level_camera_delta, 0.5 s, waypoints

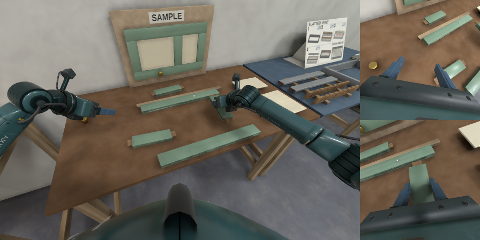R 186 427 547, -17 67 72, 97 0 23, 49. L -286 351 414, 29 71 64, 91 0 -42, 80. Base. Head 0 45. Camera 491, 0 70 71, 100 0 0

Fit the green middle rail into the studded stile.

R330503464500485500490 L500501500500500500500 B500500500
